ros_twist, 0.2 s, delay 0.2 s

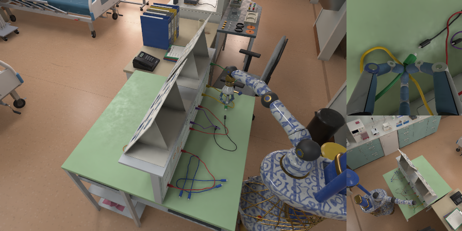R 519 -377 50, -6 30 -95, 78 60 14, 6, tips 0 -10 133, 12 7 130, -8 6 134. Base. Camera 524 792 1185, 21 -62 -75, -95 -32 0

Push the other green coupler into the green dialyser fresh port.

twist: {linear: {x: 0.000, y: 0.000, z: 0.000}, angular: {x: 0.00, y: 0.00, z: 0.00}}
gripper: {position: 0.000}
thumb: {thumb_x: 0.000, thumb_y: 0.000, thumb_z: 0.000}
index: {index_x: 0.000, index_y: 0.000, index_z: 0.000}
middle: {middle_x: 0.008, middle_y: -0.003, middle_z: -0.003}
cmd_vel: {linear: {x: 0.000, y: 0.000}, angular: {z: 0.00}}
